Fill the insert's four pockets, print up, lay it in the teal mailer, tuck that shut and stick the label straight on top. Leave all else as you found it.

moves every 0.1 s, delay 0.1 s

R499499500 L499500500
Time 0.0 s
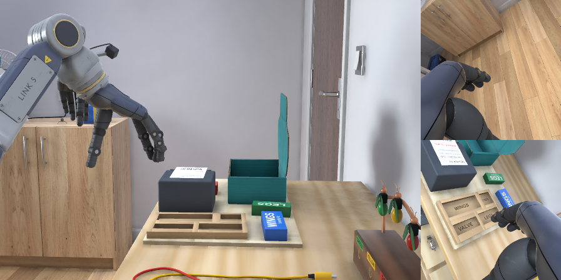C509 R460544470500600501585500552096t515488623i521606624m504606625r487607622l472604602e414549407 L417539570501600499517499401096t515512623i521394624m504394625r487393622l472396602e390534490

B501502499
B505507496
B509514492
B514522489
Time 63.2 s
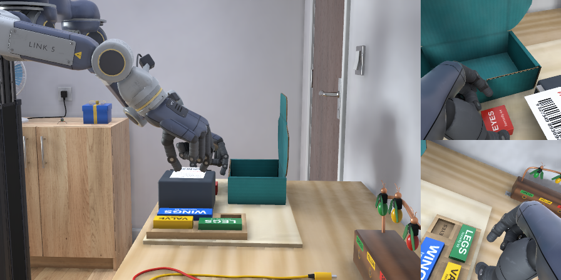C509 R490548474507594533598500480019t515523624i515570625m506544574r490540566l479539560e386484446 L499571561501582443400505505035t515488625i515420625m506456574r490460566l479461559e442542664

R501492496508516497500
R501492496508516497500e493492502
R501492496508515497500e494492502
R501491497508514496500e496494503
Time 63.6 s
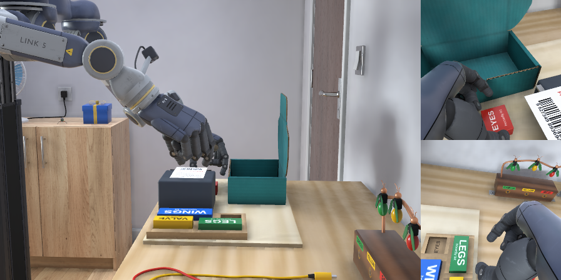C509 R491545473518589541591500459019t515523624i515570625m506544574r490540566l479539560e383482447 L499571561501582443400505505035t515488625i515420625m506456574r490460566l479461559e442542664

R502491497507514496500e495496502
R501493498504509497500e497498501
hold
hold
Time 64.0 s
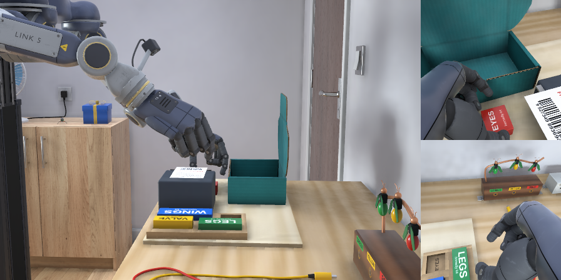C509 R493542472529585544584500445019t515523624i515570625m506544574r490540566l479539560e381480448 L499571561501582443400505505035t515488625i515420625m506456574r490460566l479461559e442542664

hold
L500507500t500498500i500501500
L500515499499499500500t500495500i500504500r500500499
L499517500t500499500i500501500r499500500
L499515501r499500500
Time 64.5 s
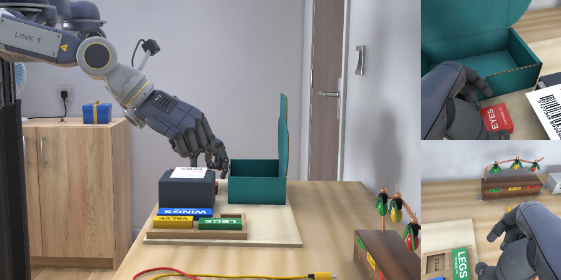C509 R493542472529585544584500445019t515523624i515570625m506544574r490540566l479539560e380480448 L499574561501582442400505505032t515486625i515421625m506456574r490460566l479461559e441544664

L499509501t500501500r500500501
L499502501r501500500
hold
Lt500496500i500504500
Lt500495500i500505500
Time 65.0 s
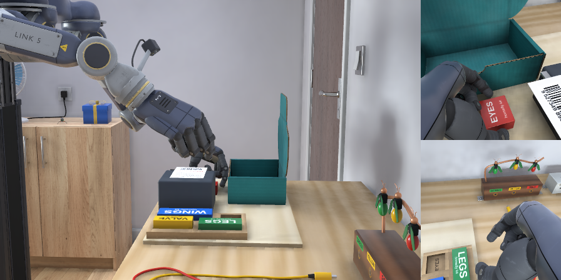C509 R493542472529585544584500445019t515523624i515570625m506544574r490540566l479539560e380480448 L499579561501582442400505505032t515486625i515421625m506456574r490460566l479461559e439546663

Lt500495500i500505500
Lt500495500i500505500
Lt500497499
Lt501491498i501510498m500500498r499500498l500500499
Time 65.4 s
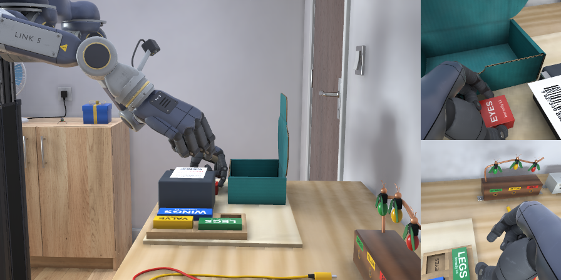C509 R493542472529585544584500445019t515523624i515570625m506544574r490540566l479539560e380480448 L499579561501582442400505505025t515481625i515426626m506457574r491460566l479461559e439546663

Lt501485497i502516497m500500497r500500497l500500497
Lt501484497i502516496m500500497r500500497
Lt501482496i501517496m500500497r500500497l501500497
Li501516496m500500497r500500497
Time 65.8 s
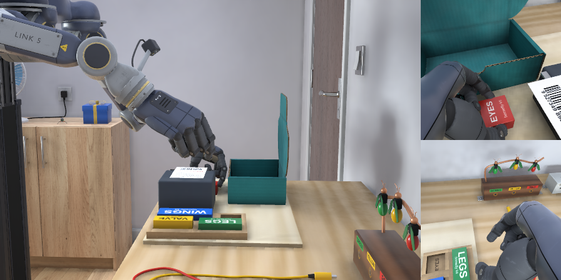C509 R493542472529585544584500445019t515523624i515570625m506544574r490540566l479539560e380480448 L499579561501582442400505505022t515480624i516428625m506457571r490460563l479461557e439546663

Lt501484497i501514497m500500497r500500497l501499498
Lt501485497m500500497r500500497l500500498
Lt501486498i502512498m500500497l500500498
L499498501t501488498i502511498m500500497r500499497l500500498
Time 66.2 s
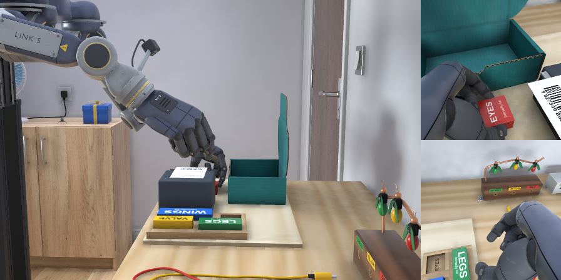C509 R493542472529585544584500445019t515523624i515570625m506544574r490540566l479539560e380480448 L499579561501582442400505505022t515479624i515428625m506456567r491460559l479460554e439546663

L499488501t501489498i502511498m500500497l500499498
L499475501501500500500t501490498i501510498m500499498e515490502
L500461500501500501500t501491498i501509498r499499499l500499499e524484502
L501451497501500501500m500499499l500499499e530481497
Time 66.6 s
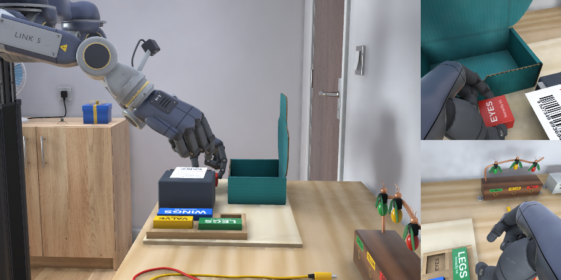C509 R493542472529585544584500445019t515523624i515570625m506544574r490540566l479539560e380480448 L499568561501582443400504504023t515480624i515428625m506456563r490459557l479459551e444542664

L502451486502500501500r499499499e538480484
R499499500 L503458473503500501500t501488498i501511498r500498499e544479471
L506473459503499501500t501485497i501514497e543481458
L508487450502499501500e537483450
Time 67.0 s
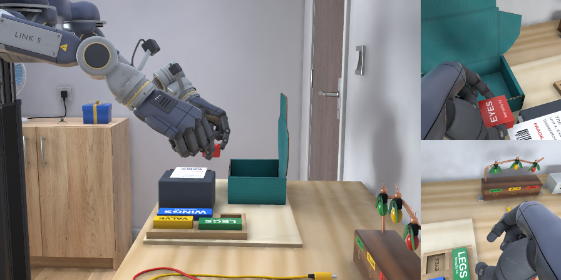C509 R493542471529585544584499445019t515523624i515570625m506544574r490540566l479539560e380480448 L501551552500584446400502504023t515480624i515428625m506455562r490458556l478458551e458535657

L508495447502500501500e530484447
L508498447502500501500e523484446
L508499447502499500500e517483445
L508500448503499500500t501487498i502513498e512482445
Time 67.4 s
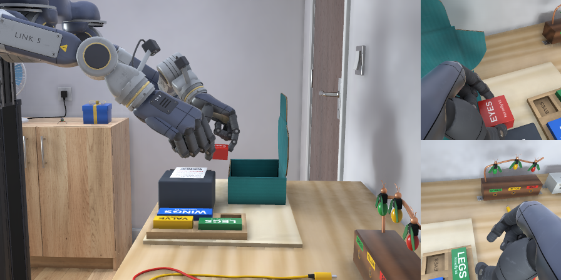C509 R493542471529585544584500445019t515523624i515570625m506544574r490540566l479539560e380480448 L505550528498586450400499504023t515479624i515428625m506455562r490457556l478458551e472527634

L509502448503499501500e506483445
L509507450502499501500e500485448
L507521458502500500500t500488498i501512498e494493456
L506535469502500500500t500490498i501510498e489502466
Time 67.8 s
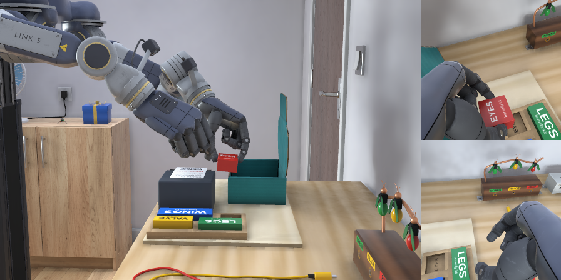C509 R493542471529585544584500445019t515523624i515570625m506544574r490540566l479539560e380480448 L509554503496589454400497503023t515479624i515428626m506455562r490457556l478458551e474519605

L504540484t500491498i501508498e489509480
L502539496501499499500t500493499i501507499e491511492
L501531502m500500501r500500501l500500501
L500519503t501490498i501510498
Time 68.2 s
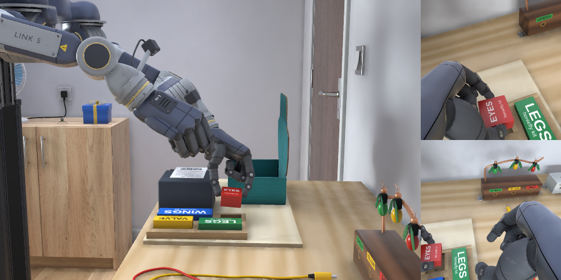C509 R493542471529585544584500445019t515523624i515570625m506544574r490540566l479539560e380480448 L510570498496590456400497502024t514480624i515427626m506455563r490457556l478458551e470523599

L499509502t501489498i501511498
Li501510498r500500499
Lm500500499l500500499
L499500502
hold
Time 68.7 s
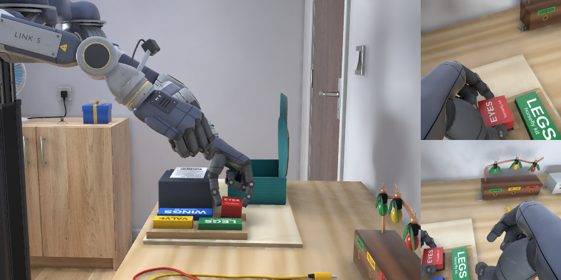C509 R493542471529585544584500445019t515523624i515570625m506544574r490540566l479539560e380480448 L510573498497590456400497502023t515480624i515428625m506455563r490457556l478458551e470524599

hold
hold
L500499502
hold
hold
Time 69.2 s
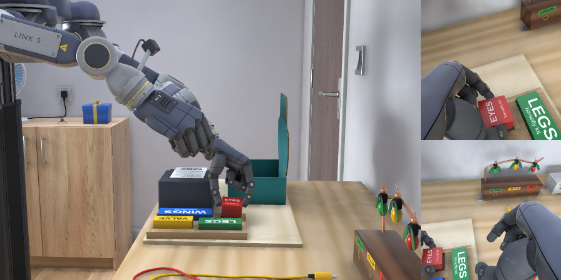C509 R493542471529585544584500445019t515523624i515570625m506544574r490540566l479539560e380480448 L510573499497590456400497502023t515480624i515428625m506455562r490457556l478458551e470524600

hold
L498501501
L497503501499499500500
L497504501
L499504501
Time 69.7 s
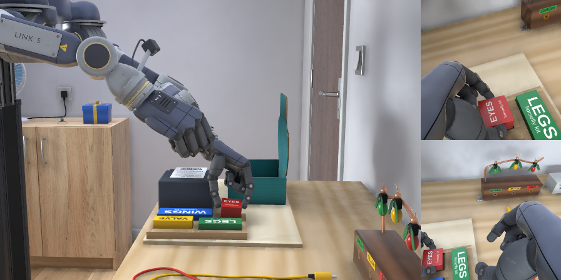C509 R493542471529585544584500445019t515523624i515570625m506544574r490540566l479539560e380480448 L510574499497589455400497501023t515480624i515428625m506455562r490457556l478458551e469525600

L500502500
L500500499
L499500499499501496500
L497501500499501492500
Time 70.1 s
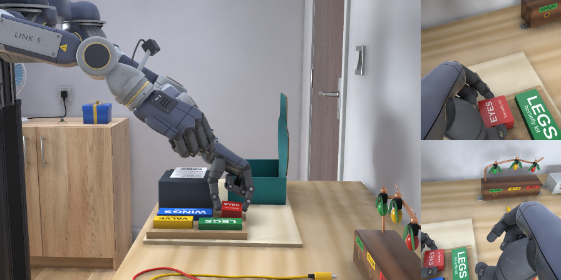C509 R493542471529585544584500445019t515523624i515570625m506544574r490540566l479539560e380480448 L510575498499589455400500502023t515480624i515428625m506455562r490457556l478458551e469525600

L497502502496500494500
L498502504492500498500
L499503505490500500500
L499504505490500501500e498509514
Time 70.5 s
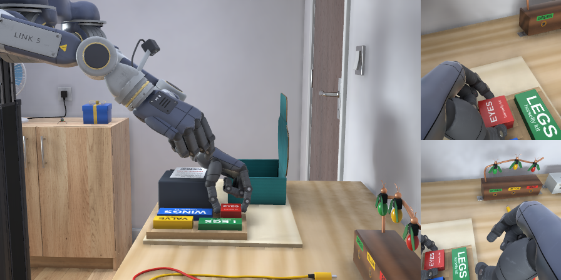C509 R493542471529585544584500445019t515523624i515570625m506544574r490540566l479539560e380480448 L510576499504585448400505501023t515480624i515428625m506455562r490457556l478458551e468529603

L499504504494500501500
L499504502498500500500t501493499i501507499
L499502501t500497500i500503500
Lt500501500i500499500
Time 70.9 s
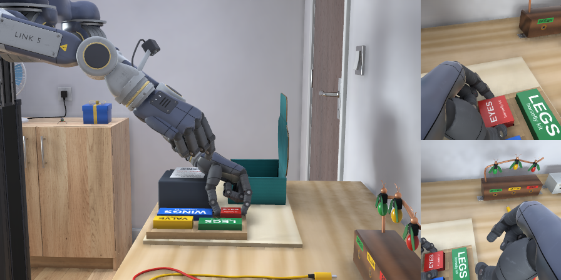C509 R493542471529585544584500445019t515523624i515570625m506544574r490540566l479539560e380480448 L510578499503581442400504501024t515480624i515427625m506455562r490457556l478458551e467531607

L499500501t500502500i500498500
Lt500503500i500497500
Lt500504500i500497500
hold
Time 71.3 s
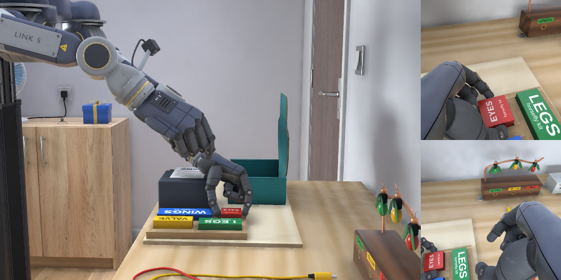C509 R493542471529585544584500445019t515523624i515570625m506544574r490540566l479539560e380480448 L510578499503581442400504501027t515482624i515424626m506455562r490457556l478458551e467532607

hold
Lt499503500
Lt498504500
hold
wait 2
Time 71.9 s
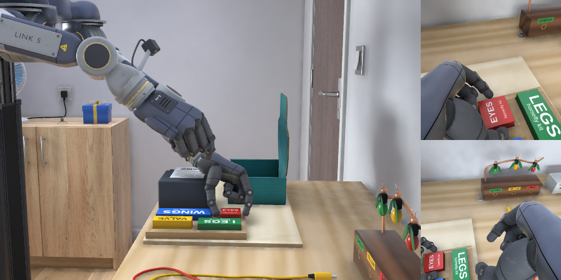C509 R493542471529585544584500445019t515523624i515570625m506544574r490540566l479539560e380480448 L510578499503581442400504501030t515484624i515423626m506455562r490457556l478458551e467532607

Lt498503500
R499504504499503502500 L499495501
R499510510497508503500 L499486501
R499514514495512504500 L500476507500499500500t499501500
R500514514494515505500e520524493 L500469518500498500500t501498500m500501505r500501502l500501501
